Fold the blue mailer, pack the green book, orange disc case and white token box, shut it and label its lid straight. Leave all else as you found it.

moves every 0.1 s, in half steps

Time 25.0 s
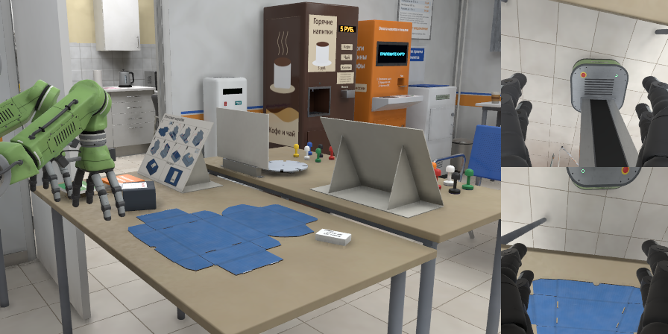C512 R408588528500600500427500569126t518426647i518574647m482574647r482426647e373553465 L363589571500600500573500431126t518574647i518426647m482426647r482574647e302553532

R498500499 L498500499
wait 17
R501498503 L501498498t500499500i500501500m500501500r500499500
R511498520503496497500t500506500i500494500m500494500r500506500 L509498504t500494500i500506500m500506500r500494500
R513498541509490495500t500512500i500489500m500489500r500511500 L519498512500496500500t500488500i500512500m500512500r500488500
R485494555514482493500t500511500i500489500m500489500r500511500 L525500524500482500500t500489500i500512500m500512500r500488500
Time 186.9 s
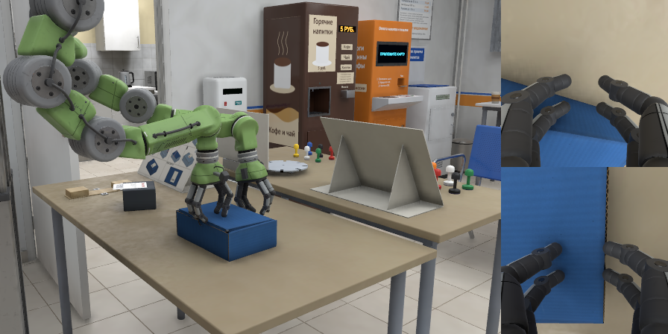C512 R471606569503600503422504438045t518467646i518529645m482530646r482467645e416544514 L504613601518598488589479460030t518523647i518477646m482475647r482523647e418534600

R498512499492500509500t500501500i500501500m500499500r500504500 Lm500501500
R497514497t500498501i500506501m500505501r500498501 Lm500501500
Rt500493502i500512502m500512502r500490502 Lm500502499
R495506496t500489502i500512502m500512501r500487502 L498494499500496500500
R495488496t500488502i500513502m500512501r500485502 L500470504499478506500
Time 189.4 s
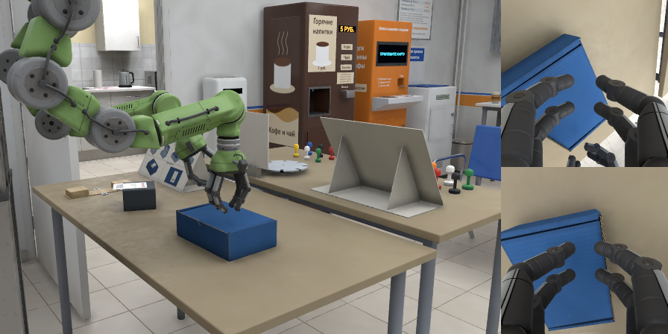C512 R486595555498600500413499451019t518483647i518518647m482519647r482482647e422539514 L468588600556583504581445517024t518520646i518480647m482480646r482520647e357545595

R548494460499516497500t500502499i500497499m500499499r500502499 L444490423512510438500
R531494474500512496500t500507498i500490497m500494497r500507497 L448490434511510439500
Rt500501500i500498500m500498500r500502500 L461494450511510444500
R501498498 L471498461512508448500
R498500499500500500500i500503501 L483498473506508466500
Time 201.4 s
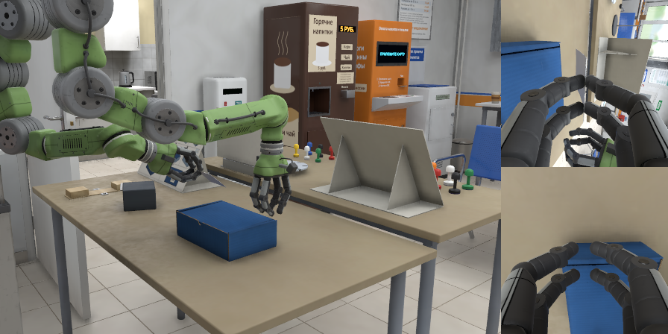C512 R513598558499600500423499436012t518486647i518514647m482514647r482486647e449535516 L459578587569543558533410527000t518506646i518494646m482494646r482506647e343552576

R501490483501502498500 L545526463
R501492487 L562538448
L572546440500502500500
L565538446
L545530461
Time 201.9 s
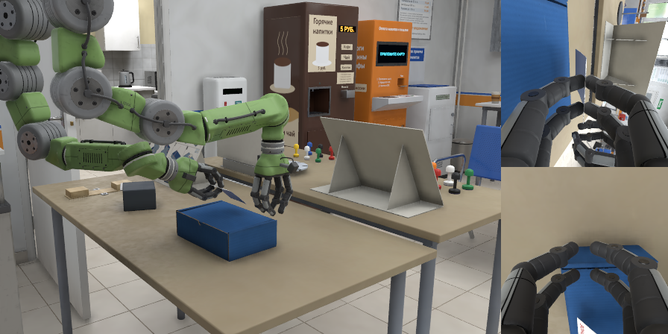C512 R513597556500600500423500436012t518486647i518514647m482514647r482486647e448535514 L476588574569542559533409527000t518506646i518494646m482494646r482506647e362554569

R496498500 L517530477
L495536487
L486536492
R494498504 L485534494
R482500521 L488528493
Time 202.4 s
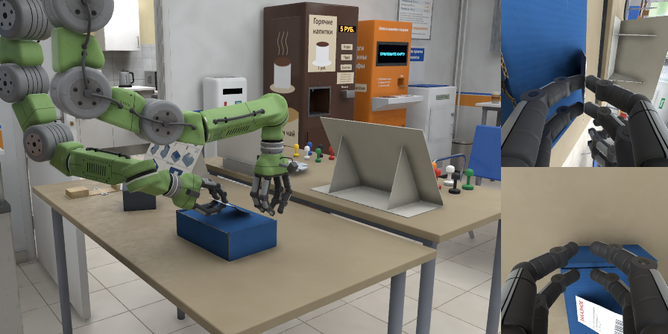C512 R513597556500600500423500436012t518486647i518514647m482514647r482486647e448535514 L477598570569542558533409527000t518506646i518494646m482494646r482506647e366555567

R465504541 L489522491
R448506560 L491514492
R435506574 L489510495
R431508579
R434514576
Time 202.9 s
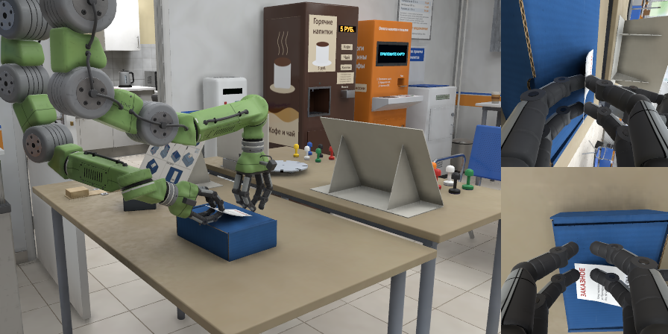C512 R501599571500600500423500436012t518486647i518514647m482514647r482486647e443537520 L475602568569543558533410527000t518506646i518494646m482494646r482506647e365556567

R451522557
R468530534 L498500499
R485530515
R495526502
R499524497 L502494501
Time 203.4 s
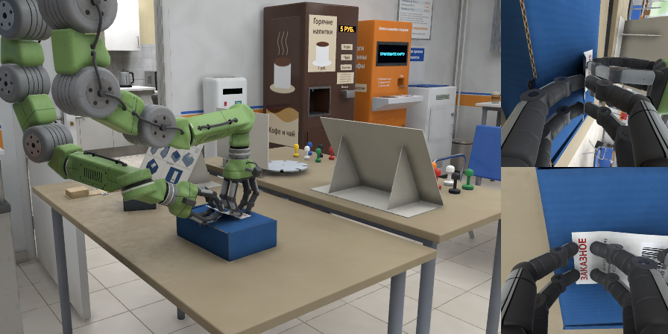C512 R491606582500600500423500436012t518486647i518514647m482514646r482487646e441539524 L475602568569543558533410527000t518506646i518494646m482494646r482506647e365556567

R497528497r500499500 L503492503
R497530497t500499500 L503494503
Ri500498500 L502496501
Rr500497501
Rt500498501i500498501m500498501 Lt500495498i500505498m500506497r500492496
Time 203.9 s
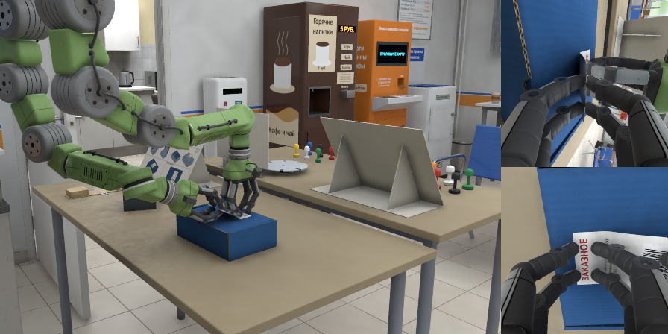C512 R492606582501600501423501437012t518487646i518515646m482515646r482488646e442539524 L475601569569543558533410527000t518506646i518494646m482493646r482506647e366555567

Rr500497502 Lt500498499i500502499m500502499r500497499
Ri500497501r500496502 Lt500501500i500499500m500499500r500501500
Rm500498501 Lt500502500i500499500m500499500r500502500
Rt500498501m500498501r500496502 Lt500503500i500499500m500498500r500502500
Rm500498501 Lt500503500i500498499m500498500r500502500
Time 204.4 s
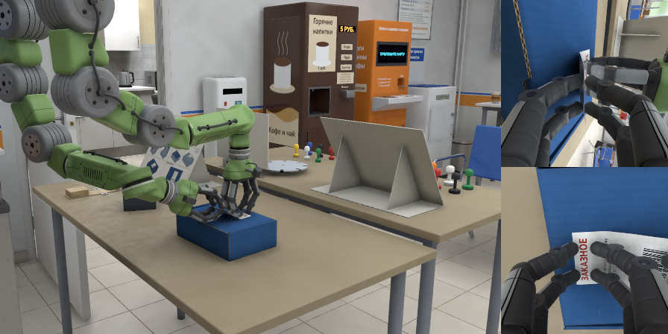C512 R491606582501600501423501437012t519486646i518514646m482514646r482487646e442539524 L475601568570542558533409527001t518508646i518491647m482491646r482508647e365555567

Lt500505500i500495499m500495500r500506500
Rt500498501i500498501r500496502 Li500495499r500506500
Lt500503501i500496499m500496500
L501502503500500500500t500502501i500497499
Rr500496503 Li500499499
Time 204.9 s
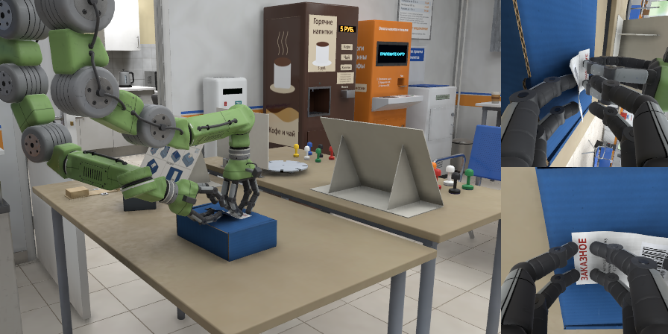C512 R491606582501600501423501437012t519486646i518514646m482514647r482486646e442539524 L475601568570542558533409527013t518513646i518484647m482487646r482514647e365556567

L500500500
L496500498i500502499
L492502494i500503499
Rr500495502 L488502493i500504499
L486500492i500506498
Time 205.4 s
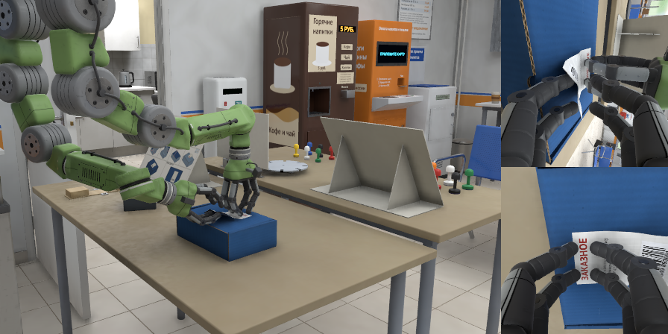C512 R492606582500600501423501437012t519486647i518514647m482514647r482487646e442539524 L474601567570542558533409526017t518514647i518481648m482486646r482514647e365556567

L484498491i500507497
Rr500494502 L486498492i500508496
hold
Li500508496
Rr500493503 Li500501500
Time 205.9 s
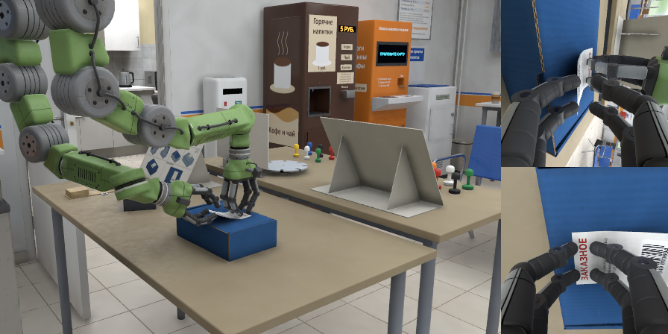C512 R491606582501600501423501437012t519486647i518514647m482514647r482487646e442539524 L472601566570542558533409526010t518514647i518488645m482486646r482514647e363556567

Rt499499501 Li500498501
hold
Rt499500501 L507502505i500498501
Ri500499500 L508504506
hold
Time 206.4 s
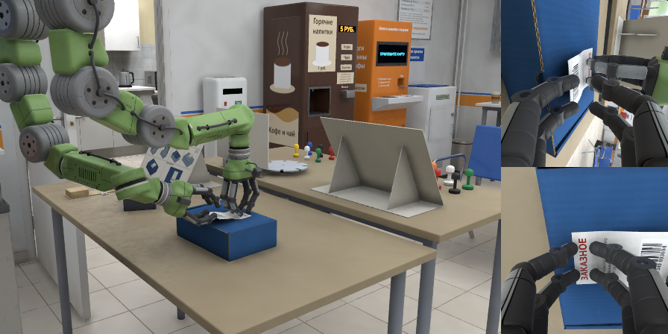C512 R491606582501600501423502437012t518486647i518514647m482514647r482487646e441539524 L472601566570542558533409526012t518514647i518486646m482486646r482514647e364556567

Rm500499500
Ri500500501m500499500r500493503
Rm500499500
Rr500492503
Rt500499500m500499500 L499502502r500499500
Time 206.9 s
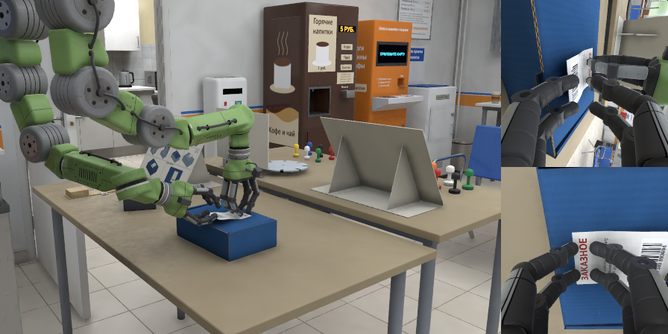C512 R492606582501600501423502437012t518486647i518514647m482514647r482487646e441539524 L472601566570542558533409527012t518514647i518486647m482486646r482514647e364556567

L483502488t500496499i500506498m500505498r500494498
Ri500500501 L466508478t500499500i500501500m500501500r500499500
Ri500500501r500491503 L448524488
L437540510
L437550534
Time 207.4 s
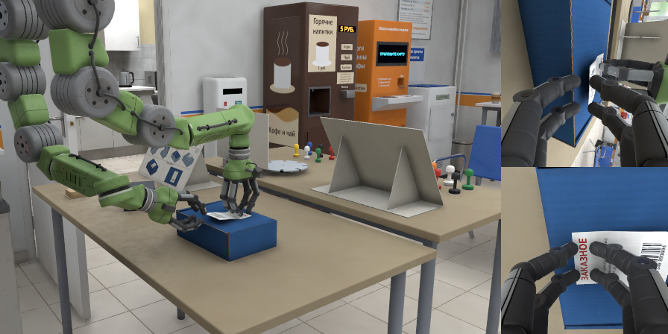C512 R491606582501600501423502437012t518486647i518513647m482514647r482487646e441539524 L461605563570542558533409526009t518513646i518487646m482487646r482512647e358556570

R495530496i500501500 L449556547
R490530489m500500501 L474550543
R479530482m500501500 L497538531
R469530471m500501500r500492503 L505520518
R461530465t500502500
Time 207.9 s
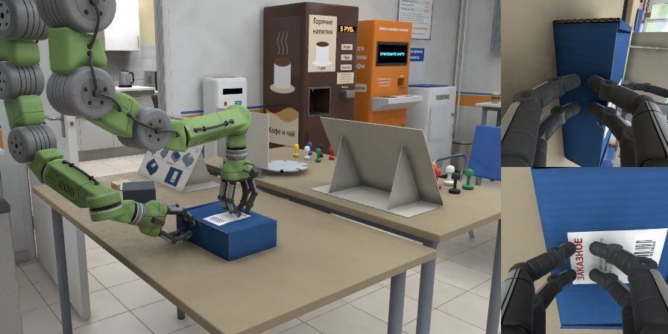C512 R490606581502600503423504436017t518481648i518514646m482513646r482479647e438540521 L454616572570542558533409527007t518511645i518487646m482487646r482512646e352557574

R454530460i500499500m500498500r500500501
R451532457t500517494i500490496m500490496r500518495 Lt500504501
R449532456t500530489i500479490m500479490r500533487 Lt500505502r500504501
R449532458t500545482i500469481m500469481r500541478 Lt500506503r500506502
R451530463t499557473i500466474m500466474r500539473 Lt500508504r500509504
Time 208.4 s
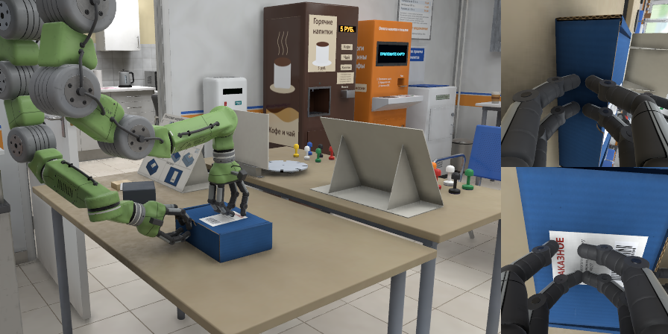C512 R483606574506600504423507436016t521464650i518495637m482503642r482492643e431543512 L452616572569542558533409527004t519508644i518487646m482487646r482504642e351557575

R455530469t498557472i500477482m500467474r500536474 Lt500510505r500512506
R460528476i500491495 Lt499511505r500515507
R466524483t497550476i500502506m500468475r500535475 Lt499512505r500519508
R481502488t498535484i500508510m500479486r500524485 Lr500521509
R486478487t499514495i500529518m500504500r500499499 L518496499t499513503i500497500m500498500r500528510
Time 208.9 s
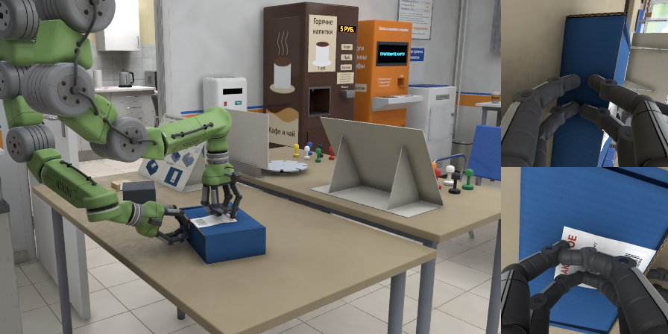C512 R479606571504600501423504436000t521477647i518483628m482502641r482493642e428544510 L452617573570543558533410527009t519513647i518487646m482487646r482502641e351557575

R506456476t498497499i500543518m500525505r500480504 L505484489t499518501i500492500m500492500r500537509
R527450459t498492500i500539514m500526506r500477505 L488470482t500522499i500487500m500487500r500546506
R547454448t498489501i500524505m500525505r500478505 L467454495t500509498i500487500m500488500r500543501
R559458445m500511501r500490501 L456444511t501499498m500492500r500517498
R563464445t499499500m500503500r500497500 L455440524i500496500r500490498
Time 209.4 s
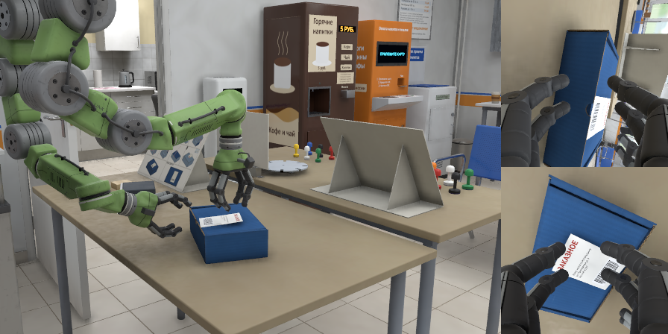C512 R486595562500600501423501436039t519471647i518526647m482528647r482471647e431539508 L448610571570543558533410527043t518533647i518475647m482475646r482547648e345555580

R562466448t500501500r500501500 L460440531t500496500r500480499
R552472457m500499500 L468452528r500483499
R535482470m500498500r500502500e518480499 L477466518r500491499e484494512
R519490482r500501500 L488480508e486494511
Rm500499500 Lr500498500e496496505
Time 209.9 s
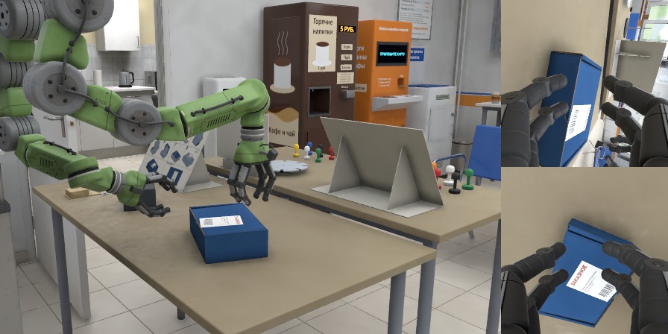C512 R500588551500600500423500436041t518472647i518528646m482529646r482472647e437534508 L440597578570543558533410527040t518528647i518472647m482472646r482530646e336552586

hold
hold
hold
L497500501
L496500498
R496498498 L493498497
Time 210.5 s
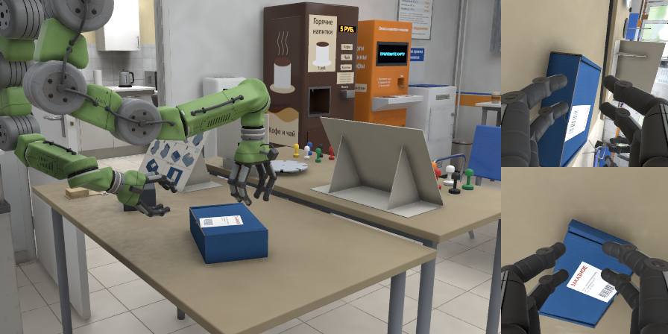C512 R500588550500600500423500436041t518472647i518528646m482528646r482472647e437534508 L439597578570543558533409527040t518528647i518472647m482472646r482528647e336552586

L493498497
hold
hold
hold
R511506520500462500500t500494500i500506500m500506500r500494500 L513498490492508518500
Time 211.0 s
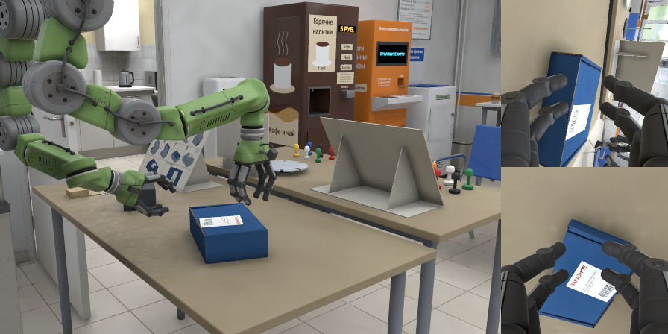C512 R500588551500600500425500434041t518471647i518528646m482528646r482472647e436534508 L439597578569544557535410527040t518528647i518472647m482472646r482528647e336552587

R525514544500426500500t500489500i500512500m500512500r500489500 L530496481485516535500
R536518564500414500500t500484500i500516500m500516500r500484500 L548494471481522540500
R541526577500412500500t500486500i500515500m500515500r500485500 L559496465479524539500
R538538578501410498500 L564496463479526539500
R530554572503414499500 L564498464478526536500
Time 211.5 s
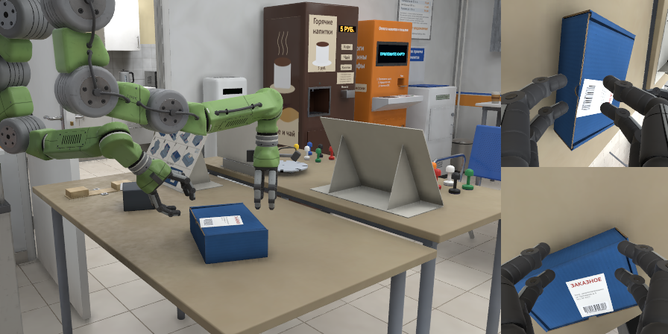C512 R510596570499600499498499400078t518453647i518547647m482546647r482453647e449530520 L454597568556576532570435530040t518528647i518472647m482472646r482528647e344552577

R514572554503430499500 L560504467477528533500
R500580535503450499500 L554514471477528532500
R495572517503472499500 L539522480486518518500
R494554504 L524524491
R488532497 L512520497499502502500
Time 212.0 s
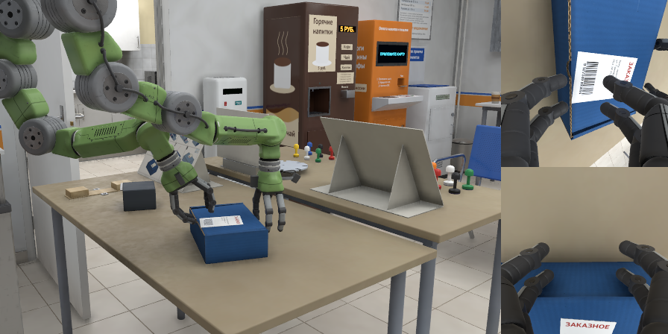C512 R511613576499600499529500404079t518453647i518547647m482547647r482453647e455531528 L465602563545588514585453525040t518528647i518472647m482472646r482528647e361551571

R486512496 L510512502
R491504496 L507506503
R496500498501500498500 L510504502
L512504503
L511504505
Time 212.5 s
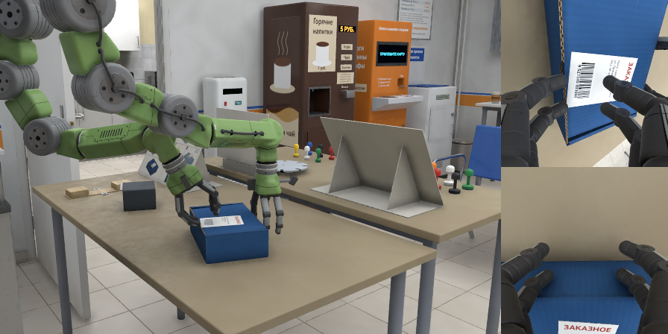C512 R510615576500600500529500404079t518453647i518547647m482547647r482452647e453533527 L468604563544589513585454525040t518528647i518472647m482472646r482528647e364551570

L511506505
Rm500501500 L515510506
L516512507
L520514509
L523516508i500504501m500504502
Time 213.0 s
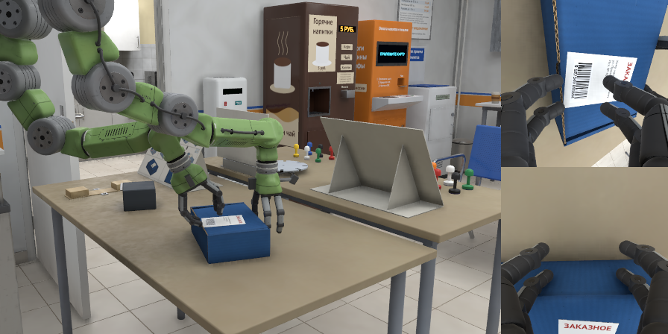C512 R511615576501600500529500404079t518452647i518547647m482547647r482452647e454533527 L471604564543590512586456526045t518528647i518467646m482467645r482528647e368551570

L524516510i500506501m500506502
Rr500500499 L524516510i500508501m500508502
L524518510i500511501m500510502
Rm500501500 L522520510i500513500m500512502
Li500515500m500514501
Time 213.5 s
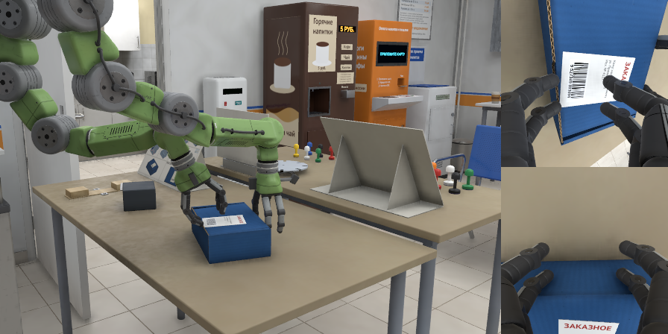C512 R511615576501600500529500404079t518452647i518547647m482548647r482452646e455532528 L472604564541591511587458526049t518528647i518463647m482463647r482528647e371550569

Rm500502500 Li500517499m500517501
Li500519499m500518500
Li500520499m500520500
Li500521498m500520500
Rm500501499r500499500 Li500521498m500520499
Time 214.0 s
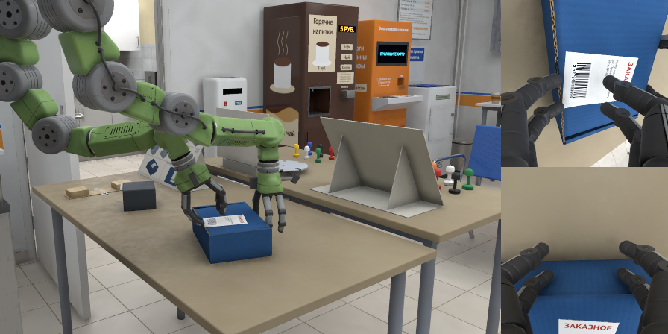C512 R512614576501600500529500404079t518452647i518547647m482548647r482453646e455532528 L472604564540591511587458526046t518528647i518466647m482467647r482528647e371550569

L518520510i500522497m500521499
L507516505
L493512501507498488500i500522496m500521498
Rm500502500r500499500 L487504499511498490500i500520496
L484494497514498493500
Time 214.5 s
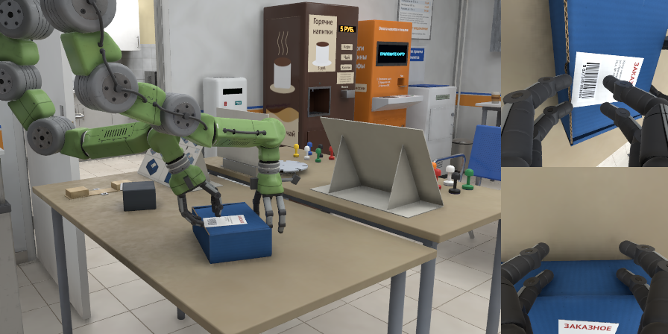C512 R511615576500600500529500404079t518452647i518547647m482548646r482452646e455532527 L468605563542590514586456525033t518528647i518479647m482479647r482528647e367551570

L490484498517500496500i500511496m500510498
L497482497516500498500i500506497m500507498
L501488498512500499500i500489502m500507497
L502492501i500485503m500507497
Li500487502m500506496
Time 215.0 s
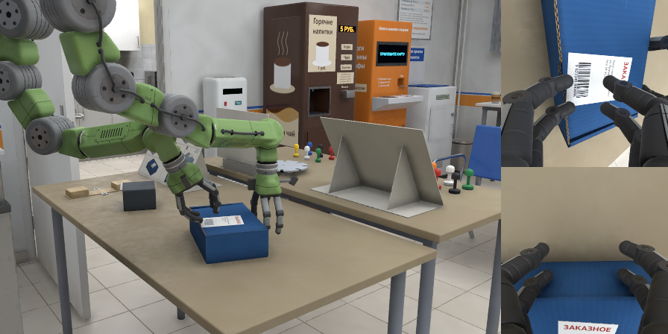C512 R510615576500600500529500404079t518452647i518547647m482549646r482451646e454533527 L468602563542588522586454520035t518528647i518477646m482483646r482528647e367551569

Lm500496499
Rm500499500 L497502501m500490501
L499508502m500490502
L502514505
L503514503
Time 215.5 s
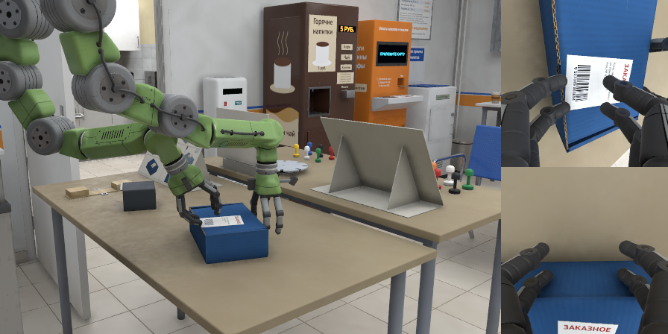C512 R510615576500600500529500404079t518452647i518547647m482549646r482451646e453533527 L469604564542588522586453520040t518528647i518473646m482475646r482528647e367551569

Rr500501501 L499514502m500497501
L499516502m500495501
L503516503m500493502
Rr500501500 L507516503m500491503
L511516505m500490504
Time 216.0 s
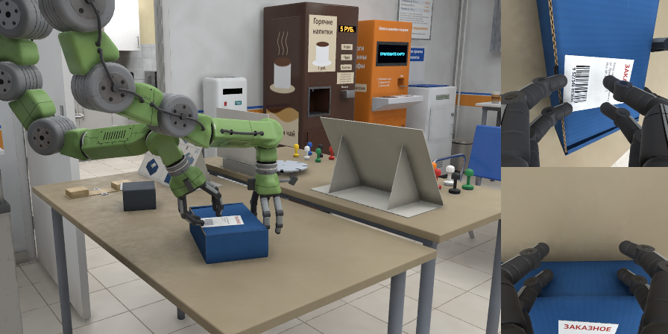C512 R510615576500600500529500404079t518452647i518547647m482549646r482452647e454533527 L470605564542588521586454521040t518528647i518473646m482478644r482528647e368551569

Rm500499501 L513514506m500489504
L515514506m500487505
L516514507i500503501m500487504
Rm500498500 L520516509
L522518510i500508501m500488503
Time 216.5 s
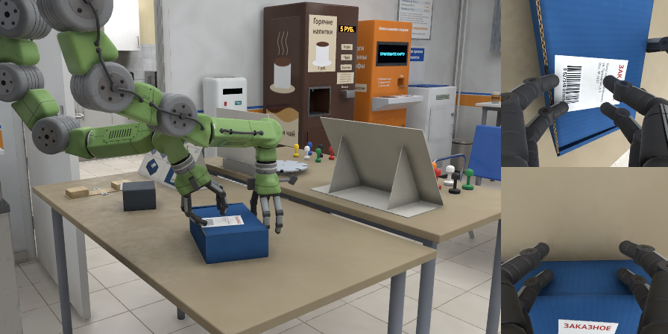C512 R510615576500600500529500404079t518452647i518547647m482548647r482452647e454533527 L473604565541589521587455521050t518528647i518462646m482472646r482528647e372550568

Rr500501499 L522520510i500512501
L520522509i500516501m500491503
Li500519501
Li500523500
Rm500498499 Li500526499m500494502
Li500528498m500494502
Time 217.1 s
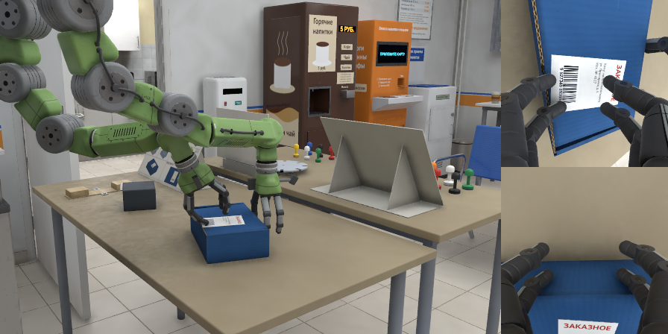C512 R510615576501600500528500404079t518452647i518547647m482547646r482452646e454533527 L474604565539590521588457521052t518528647i518460647m482470647r482528647e375549568

Li500530498m500494502
Rm500499500 Li500531497m500494502
L516522509i500533496m500494502
L520518509i500534495
Li500535494m500493501
Rm500500501 L518516508i500536493
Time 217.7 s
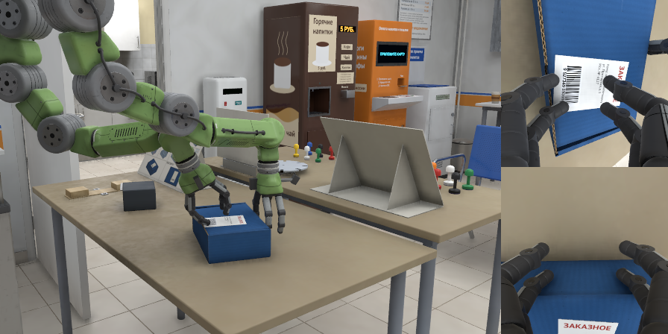C512 R512615576501600500528500404079t518452647i518547647m482547646r482453646e455532527 L474604565538590521588458522049t518528647i518463647m482473647r482528647e375549568

Li500538492
Li500539492m500492501
Rr500500501 Li500540491
Rm500500499 Li500541490m500492501
L508516506
